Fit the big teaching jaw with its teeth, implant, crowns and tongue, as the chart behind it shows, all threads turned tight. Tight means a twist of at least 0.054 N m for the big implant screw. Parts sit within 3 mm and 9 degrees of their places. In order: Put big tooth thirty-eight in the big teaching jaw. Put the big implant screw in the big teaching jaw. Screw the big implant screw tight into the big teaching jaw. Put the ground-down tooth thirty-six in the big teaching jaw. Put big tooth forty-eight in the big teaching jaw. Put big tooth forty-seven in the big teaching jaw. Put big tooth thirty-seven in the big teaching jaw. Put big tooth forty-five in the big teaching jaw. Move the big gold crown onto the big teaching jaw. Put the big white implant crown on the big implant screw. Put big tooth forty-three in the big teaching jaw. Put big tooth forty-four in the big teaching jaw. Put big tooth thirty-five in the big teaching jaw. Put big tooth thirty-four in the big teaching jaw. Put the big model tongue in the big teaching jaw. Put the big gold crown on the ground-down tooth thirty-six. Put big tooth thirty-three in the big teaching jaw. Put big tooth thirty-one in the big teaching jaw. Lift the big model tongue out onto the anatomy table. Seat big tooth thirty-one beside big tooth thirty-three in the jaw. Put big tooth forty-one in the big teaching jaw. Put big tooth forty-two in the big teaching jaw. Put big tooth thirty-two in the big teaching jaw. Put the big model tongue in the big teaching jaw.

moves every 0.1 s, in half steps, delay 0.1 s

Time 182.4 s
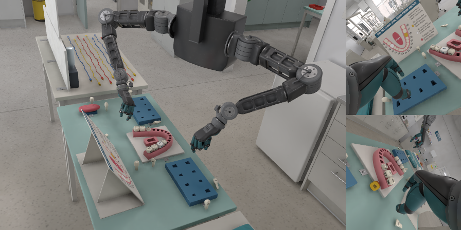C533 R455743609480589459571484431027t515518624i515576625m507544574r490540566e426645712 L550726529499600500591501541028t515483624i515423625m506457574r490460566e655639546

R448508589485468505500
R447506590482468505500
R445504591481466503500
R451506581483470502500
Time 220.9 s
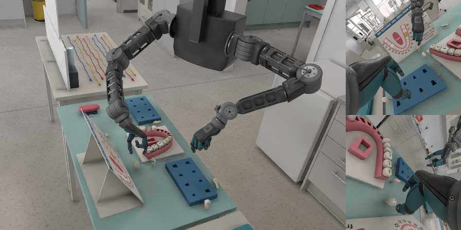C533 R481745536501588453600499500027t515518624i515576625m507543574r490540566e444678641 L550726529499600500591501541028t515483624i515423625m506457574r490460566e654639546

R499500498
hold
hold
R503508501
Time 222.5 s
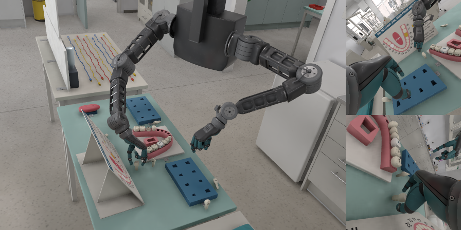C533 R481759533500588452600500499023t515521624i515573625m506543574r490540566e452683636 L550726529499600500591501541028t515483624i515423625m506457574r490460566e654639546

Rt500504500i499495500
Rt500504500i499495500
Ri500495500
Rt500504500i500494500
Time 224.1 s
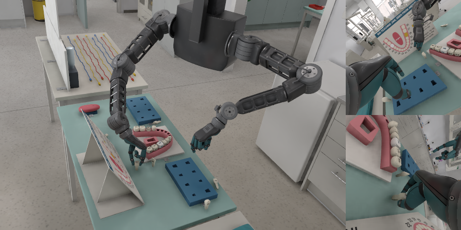C533 R481759533500588452600500499008t515530625i516562626m507544567r490541559e452683636 L550726529499600500591501541028t515483624i515423625m506457574r490460566e654639546

R500478500
R500456500m500500497
R499436503499498498500r500501499
R504430516499490498500
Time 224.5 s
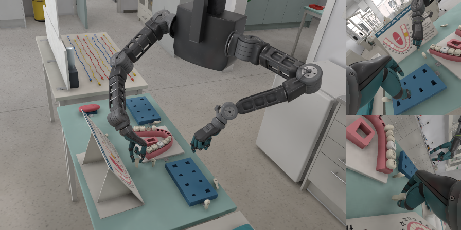C533 R482752533500588452600500499008t515530625i515562625m507544564r490541557e449681637 L550726529499600500591501541028t515483624i515423625m506457574r490460566e654639546

R509436531502480499500m500501499r500501499
R515456553502466499500
R520472571500454500500
R527486589500442500500
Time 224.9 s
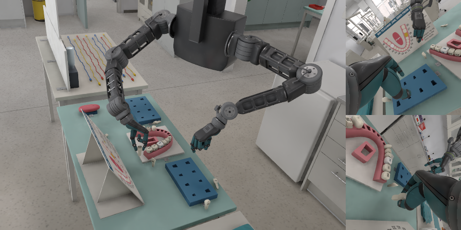C533 R485740543511588453597500522009t515530625i515562625m507545563r490543556e441676643 L550726529499600500591501541028t515483624i515423625m506457574r490460566e654639546

R530492599502436499500
R530496599502434499500
R528498596502436499500
R529496593500438500500
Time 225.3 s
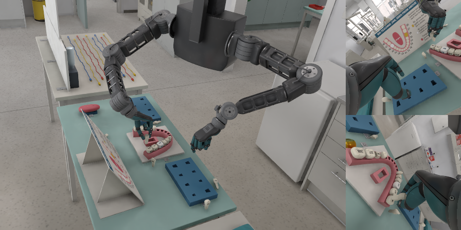C533 R491738562528587461581500559009t515530625i515562625m507545563r490543556e438676647 L550726529499600500591501541028t515483624i515423625m506457574r490460566e654639546

R531496592500438500500
R533496596502436499500
R532498598502434499500
R531500592502436499500
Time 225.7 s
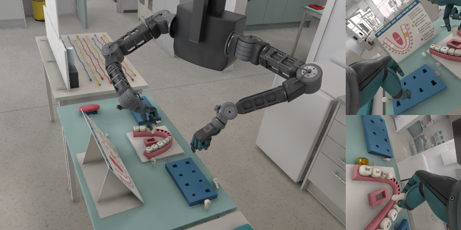C533 R498737585544587479541501591009t515530625i515562625m507545563r490543556e436674650 L550726529499600500591501541028t515483624i515423625m506457574r490460566e654639546

R528502582502444499500
R523514563500456500500
R516526546501470502500
R511534526501482502500
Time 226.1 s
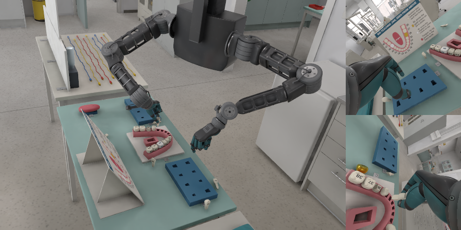C533 R503739599548587493512501599009t515530625i515562625m507545563r490543556e436674650 L550726529499600500591501541028t515483624i515423625m506457574r490460566e654639546

R505536511
R501530502502498499500
R498520501
R500510500500500500500
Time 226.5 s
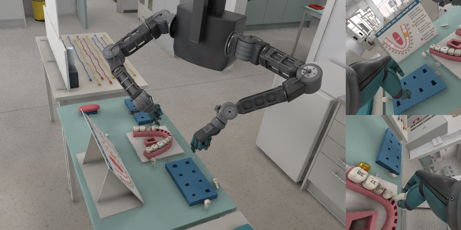C533 R504746602548588497506500600009t515530625i515562625m507545563r490543556e438677649 L550726529499600500591501541028t515483624i515423625m506457574r490460566e654639546

hold
hold
hold
R499502498
R499506498
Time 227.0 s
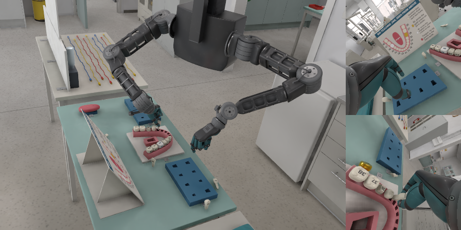C533 R504747602548588497506500600009t515530625i515562625m507545563r490543556e438677649 L550726529499600500591501541028t515483624i515423625m506457574r490460566e654639546

R500508500
R501510502
R500510500
R500510500
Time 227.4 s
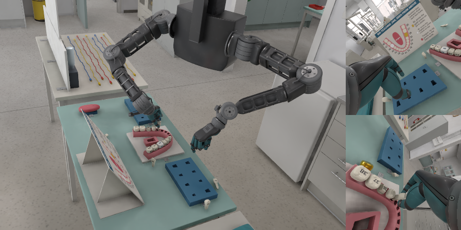C533 R504749602548588497506500600009t515530625i515562625m507545563r490543556e439678649 L550726529499600500591501541028t515483624i515423625m506457574r490460566e654639546

R500510500498500501500
R500510500
R500510500
R500512500
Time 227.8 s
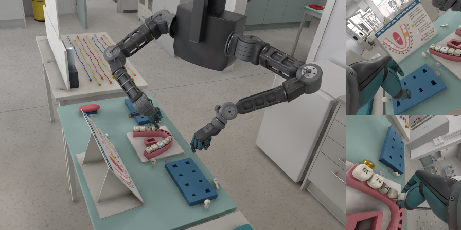C533 R504751601548588496506501600009t515530625i515562625m507545563r490543556e439679649 L550726529499600500591501541028t515483624i515423625m506457574r490460566e654639546

R501512502
R501510502
R500510500
R500512500
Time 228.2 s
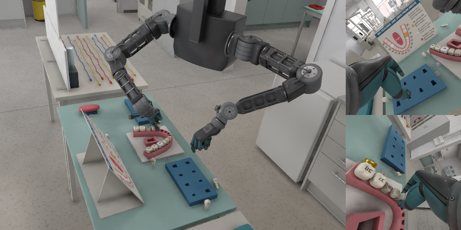C533 R504753601548588496506501600009t515530625i515562625m507545563r490543556e440680649 L550726529499600500591501541028t515483624i515423625m506457574r490460566e654639546

R500510500
R500510500
R500510500
R501510502
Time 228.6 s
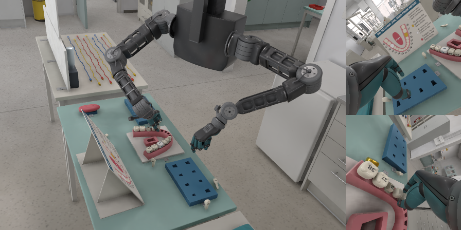C533 R503755601548588496506501600009t515530625i515562625m507545563r490543556e440680649 L550726529499600500591501541028t515483624i515423625m506457574r490460566e654639546

R500500500
Rt501513496i502489497
hold
hold
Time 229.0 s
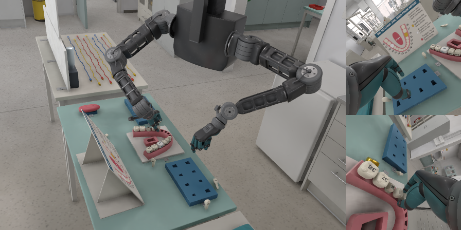C533 R503755601548588496506501600008t515530624i515562625m507545563r490543556e440680649 L550726529499600500591501541028t515483624i515423625m506457574r490460566e654639546

hold
hold
Rt501508498i501493498
Rt500502500i500498500
Rt500498500i500501500
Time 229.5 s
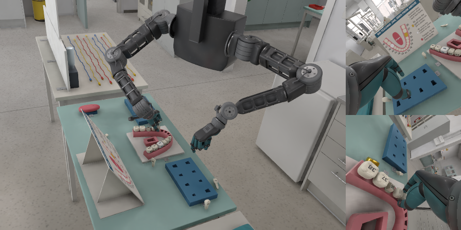C533 R503755601548588496506501600009t515530624i516563626m507545563r490543556e440680649 L550726529499600500591501541028t515483624i515423625m506457574r490460566e654639546

Rt500497500i500503500
Rt500495500i500506500m500500501r500500501
Ri500505500m500498504r500499505
Rt500498500m500498507
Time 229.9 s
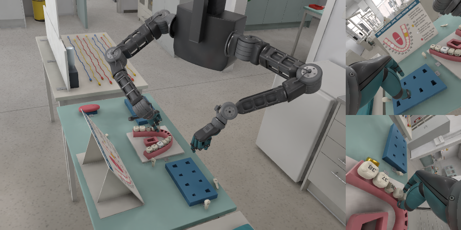C533 R503755601548588496506501600015t515526625i515567626m507545564r490543556e440680649 L550726529499600500591501541028t515483624i515423625m506457574r490460566e654639546

Rm500499507r500499505
R500498500m500500506r500499505
R496492502m500500502r500499505
R491482500m500500502
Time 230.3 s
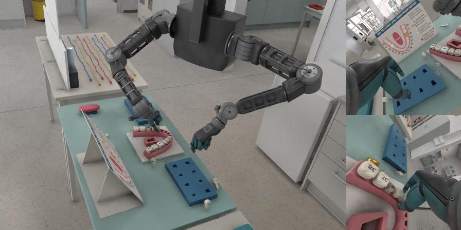C533 R503755602548588496506501600017t515525625i515569626m507543571r490541562e440680649 L550726529499600500591501541028t515483624i515423625m506457574r490460566e654639546

R482466500m499501502
R470454504500502500500
R456450511500512500500
R443454520500526500500t500492500i500507500m500500501
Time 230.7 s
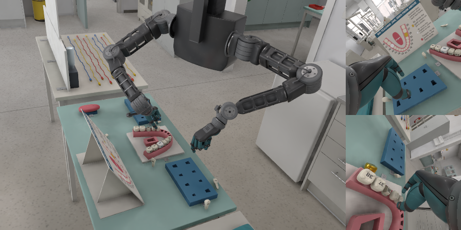C533 R500749602548588496507501600017t515524625i516570626m506543574r490540566e437677651 L550726529499600500591501541028t515483624i515423625m506457574r490460566e654639546

R429466532500542500500t500481500i500519500
R416480542500558500500t500478500i499521500
R402494554502576499500
R393500559501586497500i500506499
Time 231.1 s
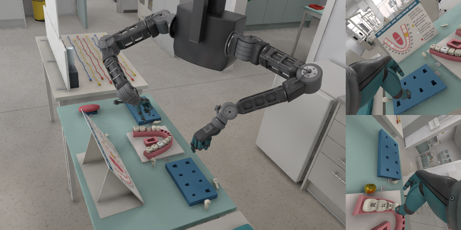C533 R485741607544588482535502594041t515509625i515586626m506543574r490540566e428670670 L550726529499600500591501541028t515483624i515423625m506457574r490460566e654639546

R389502560499590498500
R390502558500590500500
R390504558500590500500
R392502557500590500500
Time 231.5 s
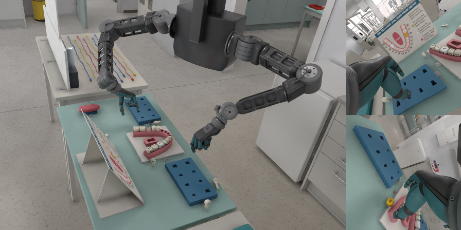C533 R461741618525588459585501553052t515501625i515592625m506543574r490541566e425658701 L550726529499600500591501541028t515483624i515423625m506457574r490460566e654639546

R392502557500590500500
R393502554500590500500
R396502550498586501500
R399502549498584501500
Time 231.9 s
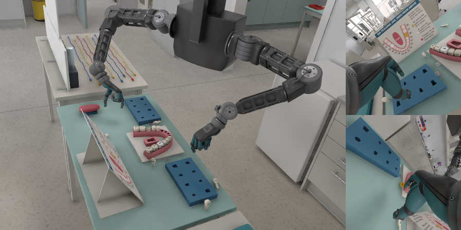C533 R437742629495588453599500489052t515501625i515592625m506543574r490541566e430643720 L550726529499600500591501541028t515483624i515423625m506457574r490460566e654639546

R396502548498586501500
R396502546500586500500
R404502544500580500500
R418502537498568501500
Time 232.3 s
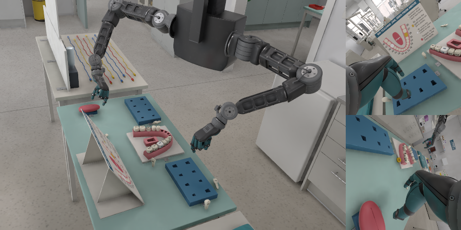C533 R413742640468588465574500432052t515501625i515592625m506543574r490540566e434634727 L550726529499600500591501541028t515483624i515423625m506457574r490460566e654639546

R441502525498548501500
R464502514500528500500
R485500505500512500500
hold
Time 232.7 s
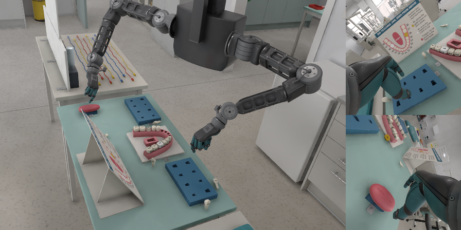C533 R399743647458588479544500410052t515501625i515592625m506543574r490541566e435632729 L550726529499600500591501541028t515483624i515423625m506457574r490460566e654639546

hold
hold
hold
R504508500
R508516503
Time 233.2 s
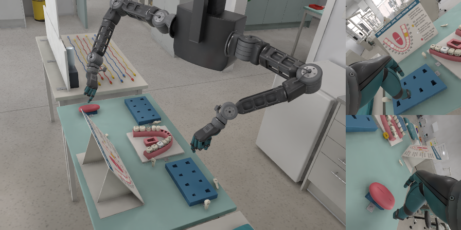C533 R399743647457588480542500409052t515501625i515592625m506543574r490540566e436632730 L550726529499600500591501541028t515483624i515423625m506457574r490460566e654639546

R513530504
R518542504i500498500
R518552504t500504500i500494500m500500499
R513554504t500502500i500498500m501500500
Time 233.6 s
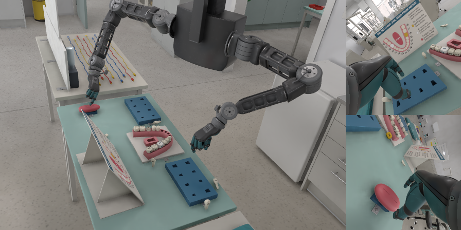C533 R401749648457588480542499409052t515501625i515592625m506543574r490540566e435635729 L550726529499600500591501541028t515483624i515423625m506457574r490460566e654639546

R503548501t500505500i500495500m500500499
R495538498t500500499i500502500m500500501
R494524496t500499500
R495516498t500498500
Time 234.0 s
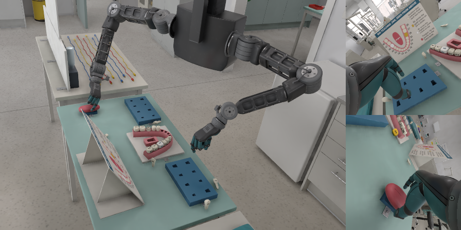C533 R402759648457588479542499409045t515505624i515587625m506543574r490540566e432641724 L550726529499600500591501541028t515483624i515423625m506457574r490460566e654639546

hold
Rm500500499
hold
Rt500505500i500494500
hold
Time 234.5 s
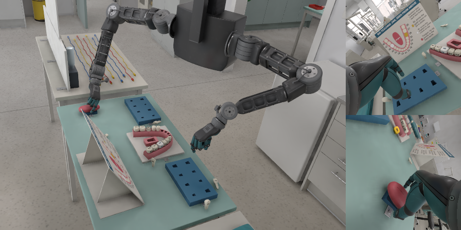C533 R402761648457588480542500409049t515503624i515590625m506543574r490540566e431642723 L550726529499600500591501541028t515483624i515423625m506457574r490460566e654639546

Ri500494500
Rt500504500i500494500
Rt500504500i500495500
Rt500504500i500495500
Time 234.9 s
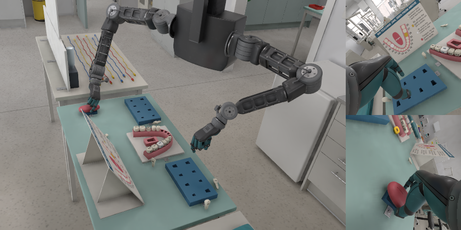C533 R402761648457588480542500409038t515509624i515581625m506543574r490541566e431642723 L550726529499600500591501541028t515483624i515423625m506457574r490460566e654639546

Rt500504500i500495500
Rt500504500i499500500
Rt500502500i500498500
Rt501507499i501492499m500500499r500500499
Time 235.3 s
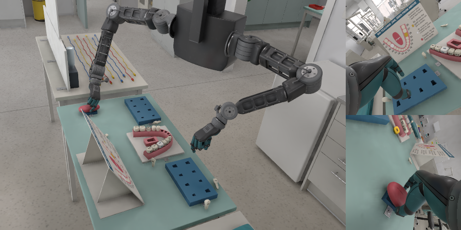C533 R402761648457588480542500409035t515512624i515580625m506543574r490541566e431642723 L550726529499600500591501541028t515483624i515423625m506457574r490460566e654639546

Rt501512499i502486498m500500497r500500497
Rt501513499i502485498
Rt500515499i501484498m500500497r500500497
Rt500515498m500500497r500500497
Rm500500497
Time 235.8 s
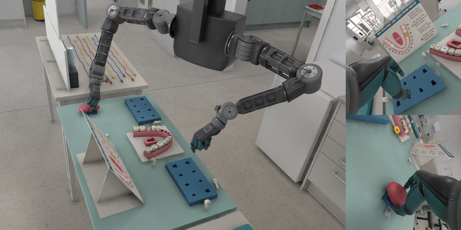C533 R402760648457588480542500409033t515512624i516577625m506543571r490541563e431642723 L550726529499600500591501541028t515483624i515423625m506457574r490460566e654639546

Rm500500497r500500497
hold
R500494500t501515498m500500497r500501497
R500482500
